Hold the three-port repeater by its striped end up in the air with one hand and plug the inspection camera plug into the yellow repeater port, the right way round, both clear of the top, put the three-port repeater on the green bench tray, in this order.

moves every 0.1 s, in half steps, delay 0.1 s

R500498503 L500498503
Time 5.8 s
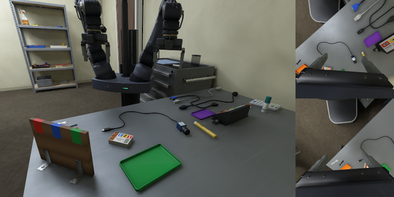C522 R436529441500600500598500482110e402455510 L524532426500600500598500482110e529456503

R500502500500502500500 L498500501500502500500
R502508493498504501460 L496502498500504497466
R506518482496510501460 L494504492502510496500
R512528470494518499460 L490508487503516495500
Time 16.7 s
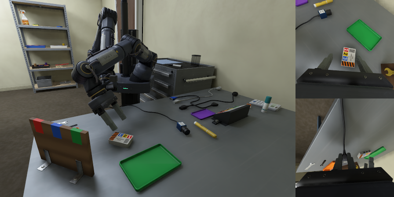C522 R449580415510577437596475485015e441472499 L474579372557580481474496404076e478508450

R497494525488476504500 L481512489500508497500
R496496518491482505500 L492504496
R496498511494490502500
R499498506
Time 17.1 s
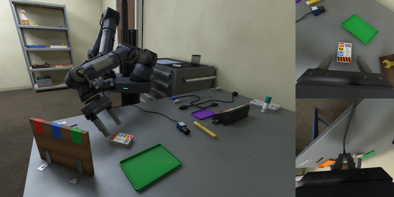C522 R449579420518573434598478502015e444471503 L470582369558579479469497405076e472518449

R500498503500498500500
hold
hold
hold
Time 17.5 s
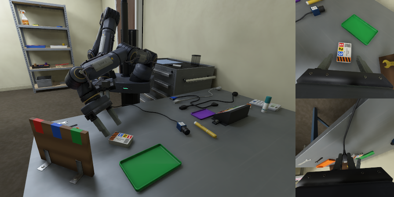C522 R449579420519572434597478504015e444471503 L470582369558579478469497405076e472518449

hold
R501498502
L501498502
R500500500
R500500500
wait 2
L501506504
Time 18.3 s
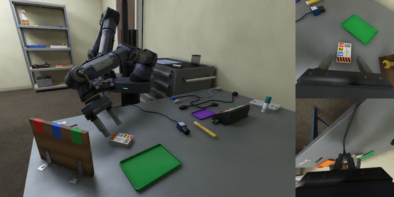C522 R449579420519572434597478504015e444471502 L470582369558579478469497405076e472518449

L501518504
L502532503
L501542504
L500538503
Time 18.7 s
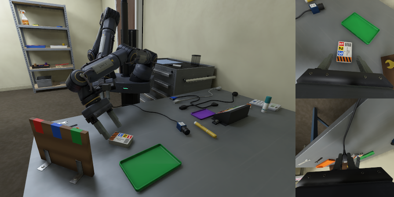C522 R449579420519572434597478504015e444471502 L470586369558579478469496405076e472520449

L500524503
L500510503
hold
hold
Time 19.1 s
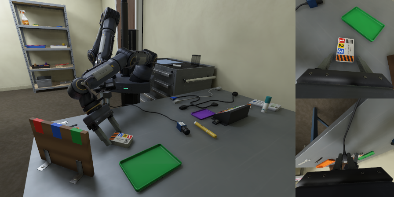C522 R449579420519572434597478504015e444471502 L470592369558579478469497405076e472524448

L500498503500500500460
L500500503500500500460
L501500504500500500460
hold
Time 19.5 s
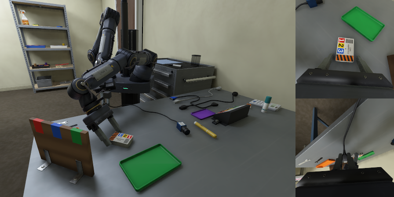C522 R449579420519572434597478504015e444471502 L470592369558579479469497405076e472525448

L500498503498500501460
L500498503500500500460
L500498503500500500490
L500498503500500500490
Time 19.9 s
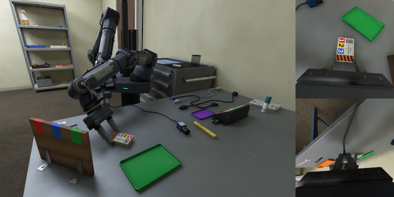C522 R449579420519572434597478504015e444471502 L470592369558579479469497405055e472524448

L500498503500500500490
hold
hold
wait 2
L501484507498498501500
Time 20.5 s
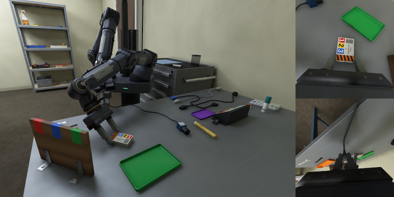C522 R449579420519572434597478504015e444471502 L470592369558579479469497405055e472525448

L499468511496494501500
L499450518491488502500
R500498503 L498448527490482503500
R502498503498498501500 L500456533487476506500
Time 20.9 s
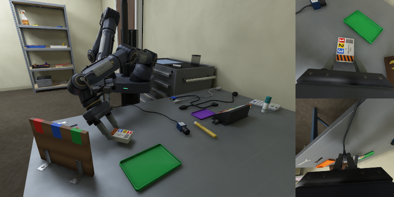C522 R449579420519572434597478504015e444471502 L470587371558578479474493404055e473518449

R504498502498496504500 L499470537484472505500
R507496502496490508500 L497474538482472504500
R512494503496484511500 L497476538482472504500
R518494504496480514500 L497476538484472505500e509468508
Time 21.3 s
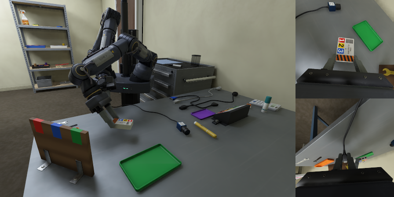C522 R450579420519572433598481508015e445472503 L470579378559578480493481402055e474506452

R522494503494476518500 L497476538484472505500
R524494504492474519500e521508511 L498476540484472505500
R524494504492474519500e519506511 L498476540484472505500
R524494504493474521500e513504510 L495476539484470505500
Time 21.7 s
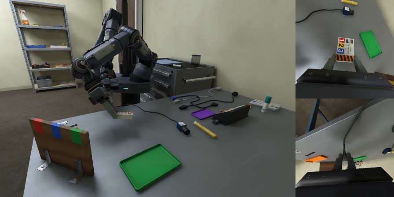C522 R454578420522572434597494525015e448472505 L469575386560578483514469406055e476497454

R525492503495474519500e509504508 L497476538484470505500
R525492503495474519500e508502507 L497476538484472505500
R525492503492474519500e507502505 L495476539482472504500
R526490500492476516500e501500502 L495476539482472504500
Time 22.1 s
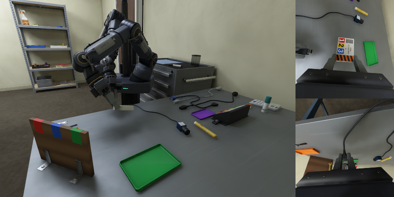C522 R460577420524572435589509544015e451473508 L469570394559579486535458416055e477490458

R525488493496480514500e493496498 L497476538484472505500
R521486491497486510500e488494494 L498478532485476504500
R513490494498492507500e488494491 L497484528488480504500
R508492497e492496493 L496488521491486502500
